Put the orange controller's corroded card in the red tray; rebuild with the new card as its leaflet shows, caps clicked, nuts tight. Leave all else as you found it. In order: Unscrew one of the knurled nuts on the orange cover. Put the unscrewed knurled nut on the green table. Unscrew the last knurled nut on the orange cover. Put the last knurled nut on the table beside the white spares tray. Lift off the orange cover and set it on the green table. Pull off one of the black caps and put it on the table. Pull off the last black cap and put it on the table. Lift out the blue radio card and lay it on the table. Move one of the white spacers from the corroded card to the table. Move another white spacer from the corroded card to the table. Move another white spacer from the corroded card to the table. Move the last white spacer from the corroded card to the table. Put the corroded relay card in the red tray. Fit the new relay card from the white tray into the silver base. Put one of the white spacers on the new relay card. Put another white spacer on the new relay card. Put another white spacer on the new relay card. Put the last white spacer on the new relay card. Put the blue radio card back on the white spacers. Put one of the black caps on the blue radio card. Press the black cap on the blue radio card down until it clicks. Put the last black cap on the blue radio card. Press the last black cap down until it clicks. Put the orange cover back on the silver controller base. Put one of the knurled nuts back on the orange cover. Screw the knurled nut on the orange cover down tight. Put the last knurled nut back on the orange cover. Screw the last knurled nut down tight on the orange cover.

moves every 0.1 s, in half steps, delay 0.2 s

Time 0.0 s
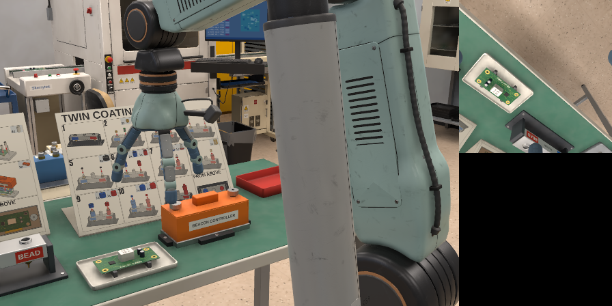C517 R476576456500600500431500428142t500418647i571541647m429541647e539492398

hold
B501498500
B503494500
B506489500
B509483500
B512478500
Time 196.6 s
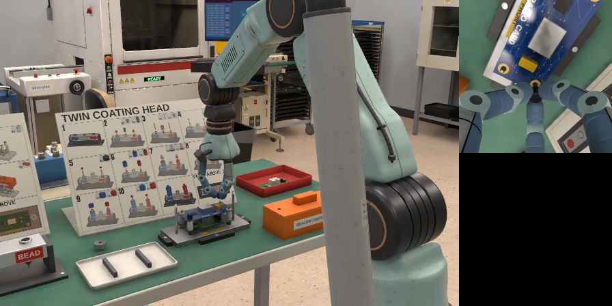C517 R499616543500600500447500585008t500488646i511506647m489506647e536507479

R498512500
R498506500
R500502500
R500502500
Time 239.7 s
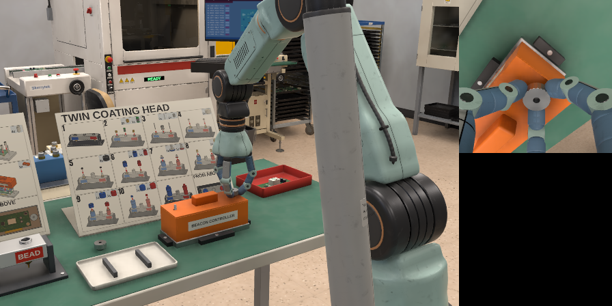C517 R506614542500600500560500420020t500482646i516509646m486509645e540504477

Rt500507496i490493495m508494496
Rt500505497i492495496m506495497
R500500500500496500500t500502499i497498499m502499499
R500500502500484500500t500499500i501501500m499501500
R500500502500444500500t500497500i503501500m498502500
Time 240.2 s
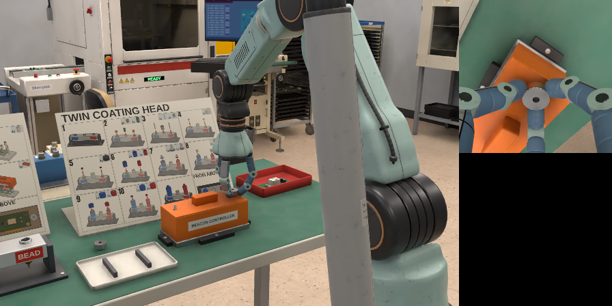C517 R506614542500600500560500420021t500481646i517510646m485509646e540504477

R500500500500404500500i503501500m498502500
R500500500500386500500
R500500500500382500500
R500500500500382500500t500499501m499500500
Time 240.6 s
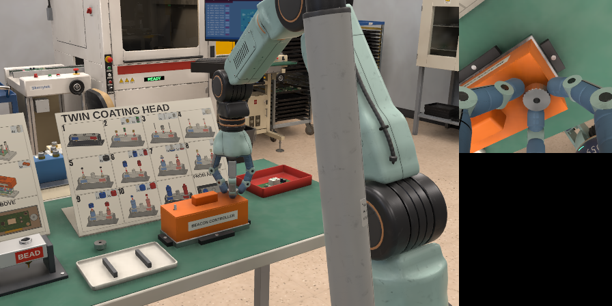C517 R506614542500600500595500469027t500479646i520511647m482511646e540504477

R500500500500382500500m499500500
R500500500500380500500
R500500500498380500500t500499500m499500500
R500500500498382500500m499500500
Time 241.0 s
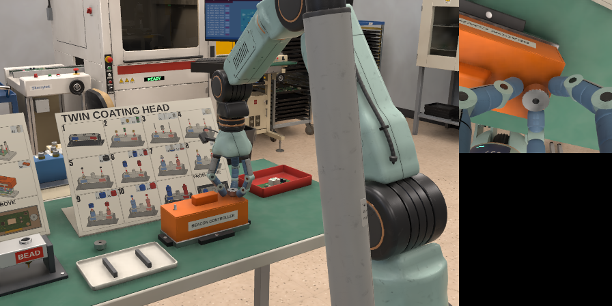C517 R506614542500600500584499555029t500478647i520511647m481511646e540504477

R500500500500382500500t500499500m499500500
R500500500500382500500m499501500
R500500500498382500500
R500500500498380500500i501501500
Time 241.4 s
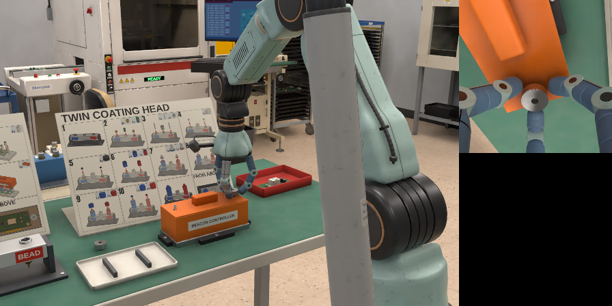C517 R506614542501600500510499600030t500477646i520511647m480512646e540504476

R500500500500382500500m499500500
R500500500500382500500
R500500500498382500500
R500500500498382500500
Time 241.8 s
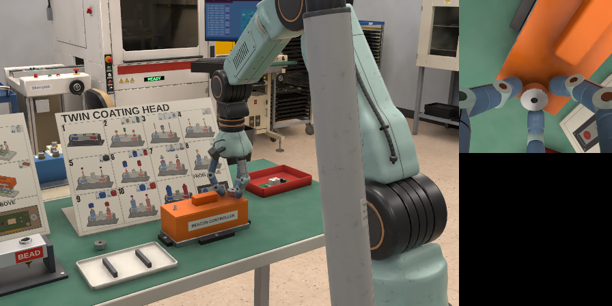C517 R506614542500600501428500569031t500477646i521512647m480512646e540504476

R500500500500380500500
R500500500500382500500
R500500500500382500500
R500500500500380500500
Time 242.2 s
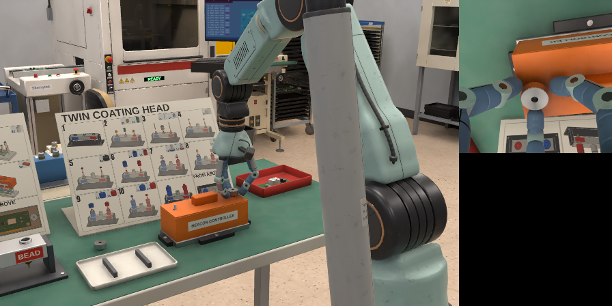C517 R506614542500600500401500488032t500477646i521512647m479512646e540504476

R500500500500382500500
R500500500498382500500
R500500500498390500500
R500500500500430500500
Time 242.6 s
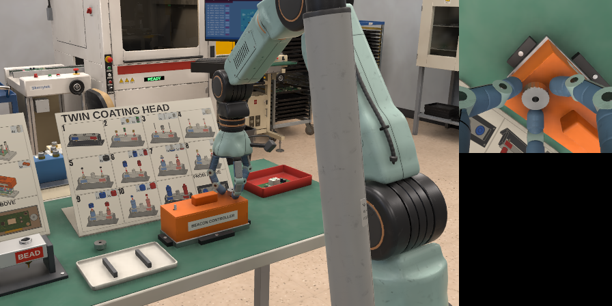C517 R506614542500600500448500415032t500477646i521512647m479512646e540504477

hold
R500500500500496500500
R500500500
hold
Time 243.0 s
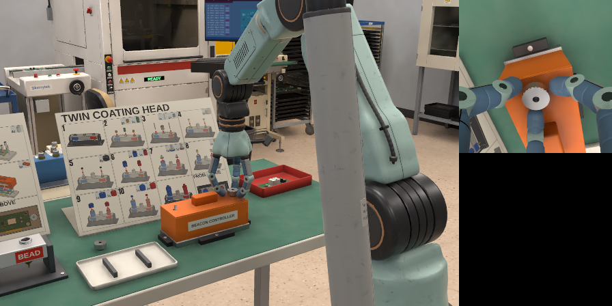C517 R506614542500600500477500403032t500477646i521512647m479512646e540504477

Rt500505500i496497500m504498500
R500500500500502500500
R500500500500504500500t500505500i496497500m504498500
R500500500500506500500t500501500i499499500m501500500
R500500500500514500500t500504498i495497497m504497498
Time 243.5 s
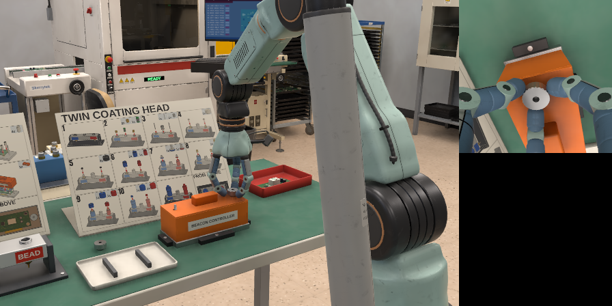C517 R506614542500600500475500403024t500481647i518510647m483510646e540504477

R500500500500552500500t500505497i492496496m506496497
R500500500500594500500
R500500500502612500500t500506497i491496496m506496497
R500500500502614500500t500507497i490496495m508495496
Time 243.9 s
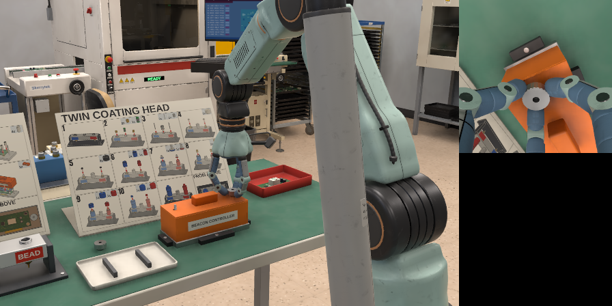C517 R506614542500600500440500420022t500482646i517509646m484509646e540504477

R498498498500614500500t500508496i488495494m509494495
R498498500500614500500t500510496i487494494m511494494
R498500500500616500500t500511495i486494493m513493493
R498498500500614500500t500512495i485493493
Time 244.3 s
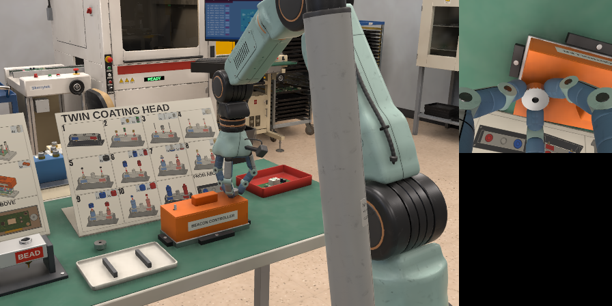C517 R506614542500600500400500494020t500482646i516508646m484508645e540504476

R498498500500614500500
R498498500500616500500
R498498500500616500500
R498500500502614500500
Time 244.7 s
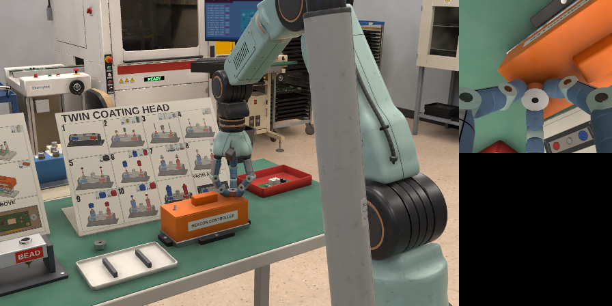C517 R506614542500600500431500572020t500482646i516508646m484508645e540504477

R498500500502614500500
R498498500500614500500
R498498500500616500500
R498500500502616500500
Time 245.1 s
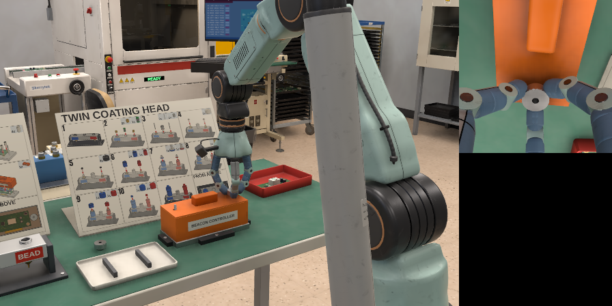C517 R506614542501600500509500600020t500483646i516508646m484509645e540504477

R498500500502616500500
R498498502500612500500i484496492m512490493
R500500502500596500500t500510495i482498492m511487493
R500500500500578500500t500508496i485501494m507486494
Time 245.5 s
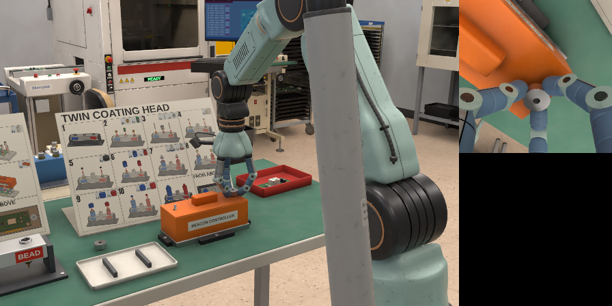C517 R506614542500600500581500558020t500483646i517505646m487514645e540504477

R500498498500560500500t500507497i488504496m504484495
R500498498500546500500t500508496i486504495m504481494
R500500500500526500500t500510495i484504494m505479492
Ri484503494m505478492
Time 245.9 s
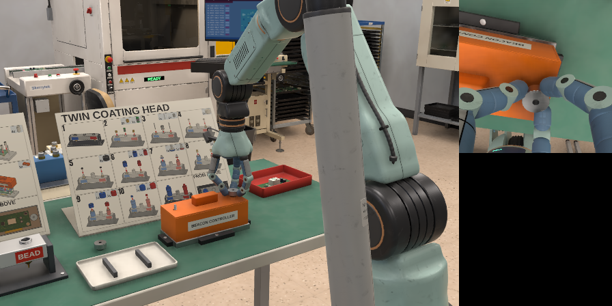C517 R506614542500600499599500514020t500483646i516505645m488516645e540504477

Rt500511495i485504495m505477492
hold
Rt500508496i492499497m507485494
Rt500503499i497501499m502495499
Rt500499500i501501500m499501500
Rt500497500i502502500m497501500
Rt500495500i503503500m495501500
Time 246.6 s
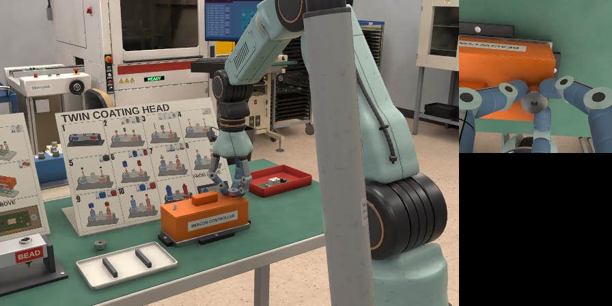C517 R506614542500600499599500510020t500482646i515505645m488517645e540504477

R500500498t500491500i507507500m490501500
Rt500493501i508509501m489498501
Ri506506501m493497501
R500498500m497497501
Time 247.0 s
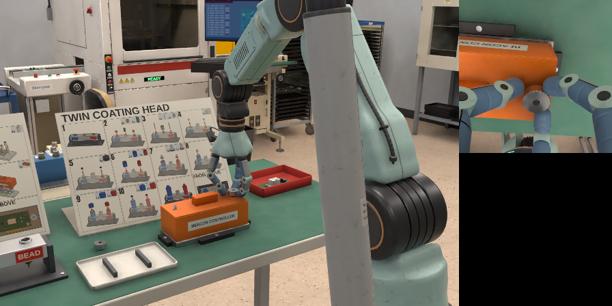C517 R506614542500600499599500510033t500475646i520510645m481518645e540504477

R500490500t500499500i500500501
R496478498500498500500i500500501m500499500
R480460490500480500500m500499500
R460450482502458500500
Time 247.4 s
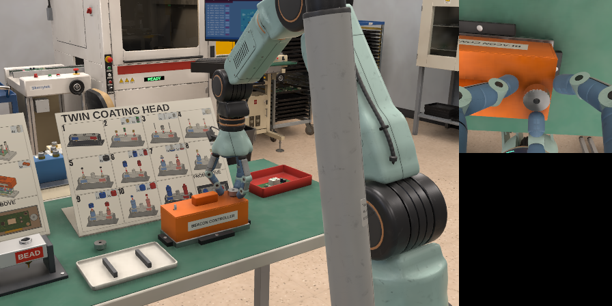C517 R506613542500600499599500511040t500472647i524514646m476515646e540504476

R438462474500436500500
R424480466500420500500
R416496464500414500500
R416506464498414500500
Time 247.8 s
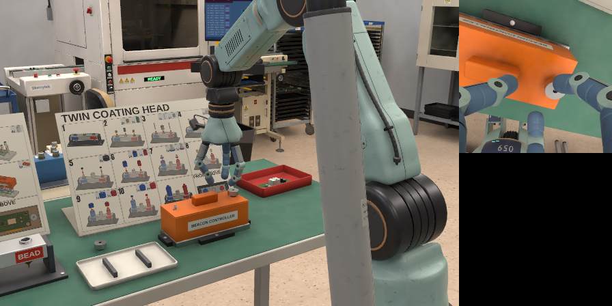C517 R496604537500600500589500546040t500472646i524514647m475514646e538502472

R416514464498414500500
R418518464500414502500
R418520462498414502500
R418520464498416502500
